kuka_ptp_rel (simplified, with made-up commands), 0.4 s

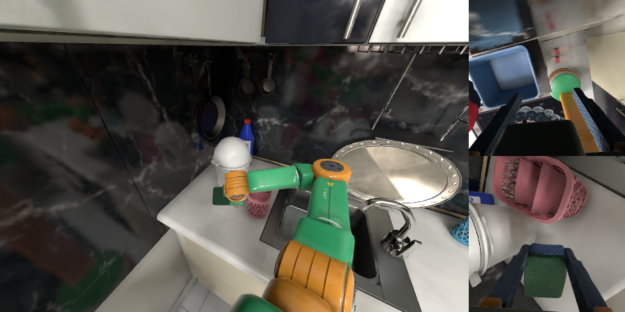R joints -16 88 8 133 50 -91 9, 334 -386 131, 33 -46 -83, -48 67 -56, 52. L joints 133 24 -124 58 129 -100 26, 420 182 300, 0 0 -100, 0 -100 0, 80. Torso joints 888. Camera 111 -72 575, 49 -66 -57, -80 -60 0

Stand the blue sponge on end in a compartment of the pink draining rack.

R: PTP_REL {A1 0.53, A2 -3.09, A3 6.34, A4 -0.63, A5 -7.16, A6 -7.03, A7 -28.37}
R: GRIP(51.0)
